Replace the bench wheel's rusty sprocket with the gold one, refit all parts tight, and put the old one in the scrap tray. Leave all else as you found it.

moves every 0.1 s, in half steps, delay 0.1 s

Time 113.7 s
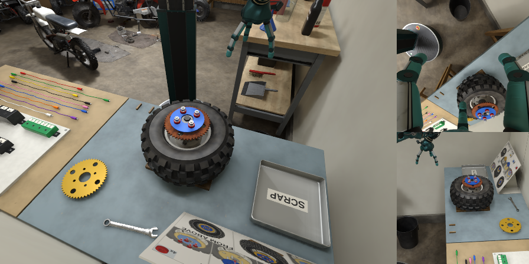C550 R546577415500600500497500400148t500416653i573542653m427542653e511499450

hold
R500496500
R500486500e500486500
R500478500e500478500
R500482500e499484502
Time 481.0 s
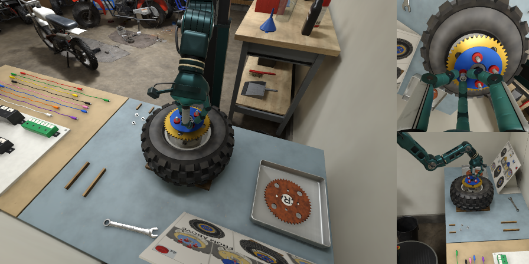C550 R495597343500600500524500597017t500484653i515508653m486508653e502556424

R500500500500506500500t500505500i495497500m506497500
R500500500500506500500t500505500i495497500m501499499
R500500500500512500500t500503498i495497497m507496496
R500502500500526500500t500510494i486492491m516491490
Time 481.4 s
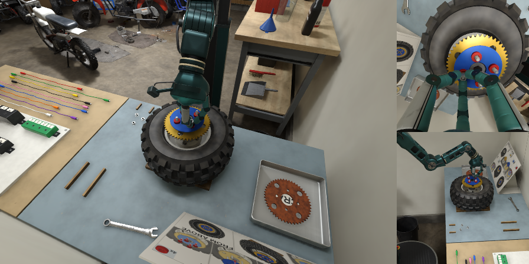C550 R495597343500600500529500596010t500487654i512507654m488507654e502556424

R500502500500558500500t500514492i481489487m521488487
R500500500500592500500
R500498500502606501500t500514492
R501498498502610501500t500516491i480488486m522487485
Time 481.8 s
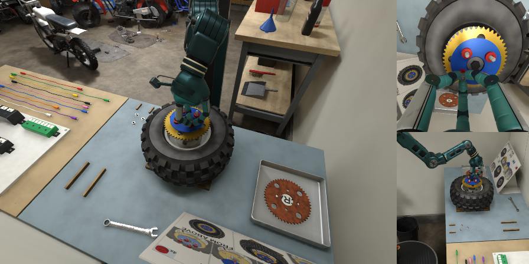C550 R495597343501600500573500569008t500488652i510506652m489506653e505554421

R501498498500610500500t500518490i478487484m524486483
R501498498500608500500t500518489i476486482m525486482
R501498498500606500500i476486483
R500498497502602501500
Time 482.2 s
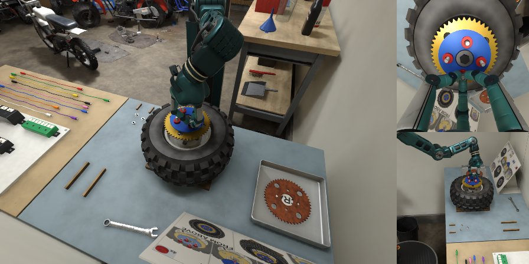C550 R495598343501600500600499492007t500489652i510506652m490506653e508543409

R500498497502580501500
R498498499500552500500
R498496499498530499500
R498498499498516499500
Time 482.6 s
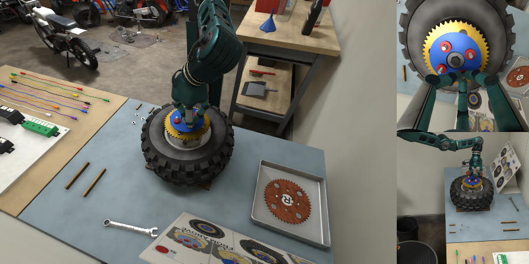C550 R495597343499600500582501443007t500489652i510506652m490506653e507528398

hold
hold
R500498497501496498500t500514492i480489487m520488487
R500498497501490498500t500506497i492495496m508495496
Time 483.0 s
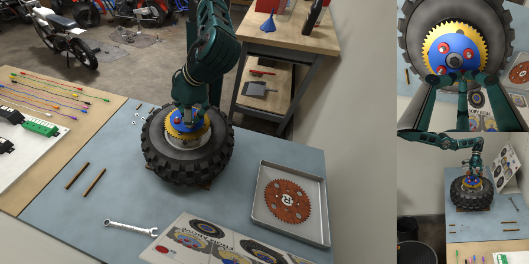C550 R495598343500600500580500440007t500489652i510506652m490506653e507525397

R500498497500478500500t500499500i501500500m499500500
R501498498498464499500t500499500
R500500500498436499500t500499500i501500500m498501500
R500502500500410500500t500499499i501500499m498501500
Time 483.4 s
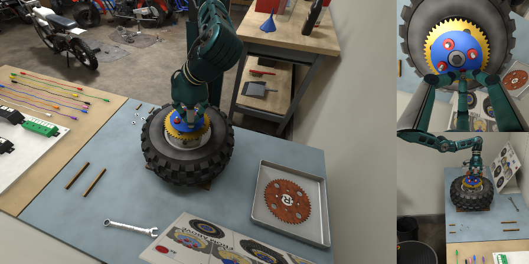C550 R495597343501600500591499459011t500486652i513507653m489507653e507530400

R502502501500398500500t500496499i504502499m495503500
R502502501500396500500t500493500i504503499m495503500
R500502503499394502500i504502499
R499500502499394502500t500498501i502501500
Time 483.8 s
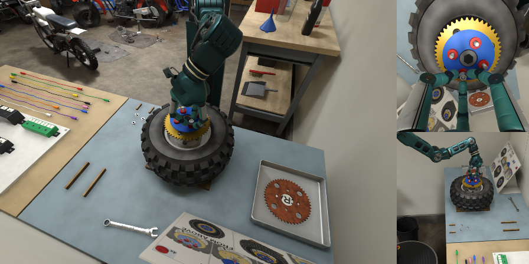C550 R495597343501600501594499535022t500480652i517510652m484509653e508546412

R499500502500394500500
R499500502498396499500
R499502502498418499500
R497500500500448500500i499500500
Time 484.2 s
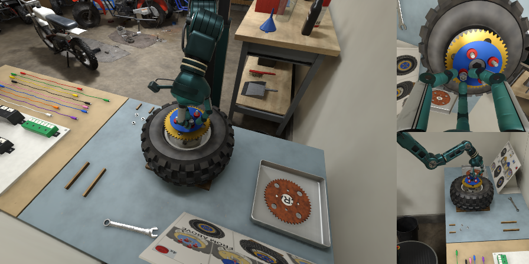C550 R495597343500600500542500591024t500480653i518510652m483510653e504555422

R498500499500472500500
R500502500500486500500
R502502501501494498500
hold
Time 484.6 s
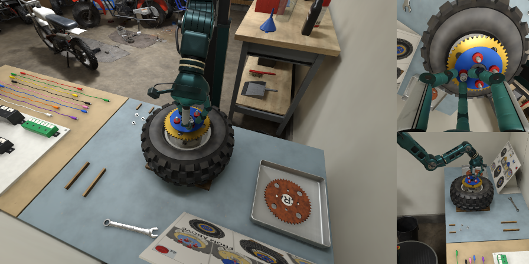C550 R495597343500600500523500597024t500480653i517510652m483510653e502556424

R499498502498500499500
hold
R500500500500500500500
hold
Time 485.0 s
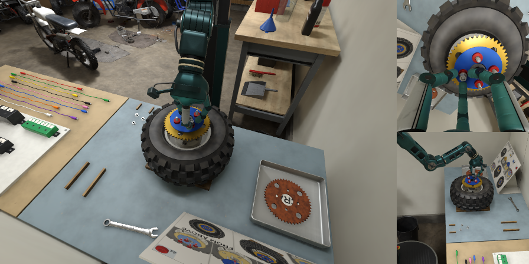C550 R495597343500600500523500597024t500480653i517510652m483510653e502556424

Rt500503500i498499500m503498500
R500500500500502500500t500506500i496498500m505497500
R500500500500504500500i496497500m505497500
R500500500500504500500t500506500i496497500m506497500
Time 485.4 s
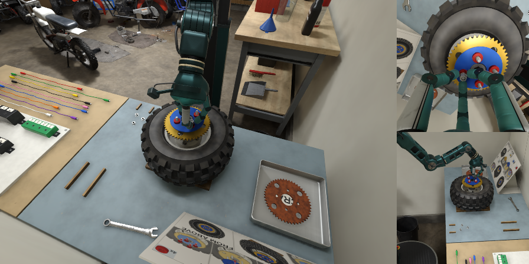C550 R495597343500600500524500597017t500484653i515509653m486508653e502556424

R500500500500504500500t500506500i495497500m506497500
R500500500500504500500t500506500i495497500m501499499
R500502500500506500500t500504498i495497497m507496496
R500502500502512501500t500511493i486492491m516491490
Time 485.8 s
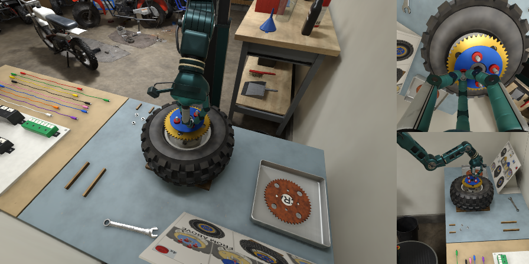C550 R495597343500600500527500596011t500488654i512507654m487507654e502556424

R500502500502522501500t500514491i482490488m521488487
R500500500500554500500
R500500500500590500500i484491490m519489488
R500500500500606500500t500514492i483490488m520489487
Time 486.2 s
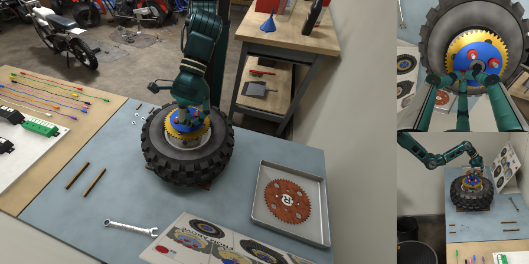C550 R495598343500600500555499583008t500489652i511506652m489506653e504555423

R500500500500610500500t500516491i480489487m522488485
R501498498502610501500t500517490i479488485m524486483
R501498498502608501500t500518489i478487484m525486482
R501498498502606501500
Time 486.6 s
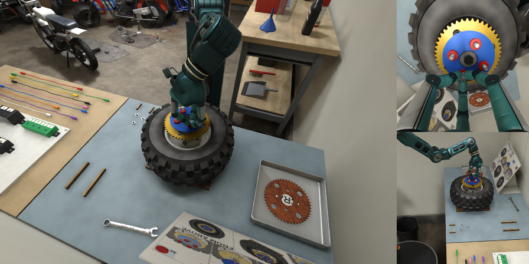C550 R495598343501600500599499515007t500489652i511506652m490506653e508547413

R501498498500602500500
R501498498500582500500
R501498498500556500500
R501498498500532500500
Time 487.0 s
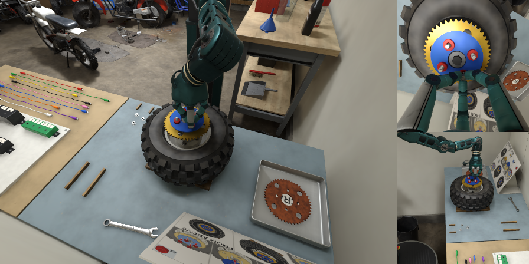C550 R495598343500600500586500449007t500489652i511506652m490506652e507531400

R501498498501516498500
Rt500516491i480488486m522487485
R501498498498502499500
Rt500513493i484491490m517490489
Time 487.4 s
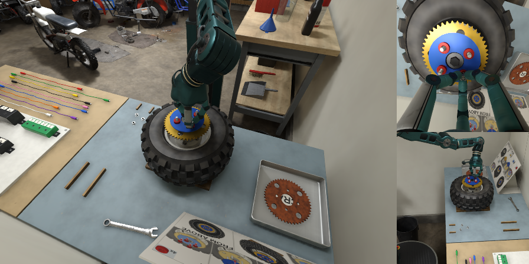C550 R495598343500600500580501440007t500489652i511506652m490506653e507523396

Rt500515492i482490488m520489487
Rt500514493i483490490m518489489
R501498498501496498500t500506497i493496496m508495496
R501498498500492500500t500500499i501500500m499500500
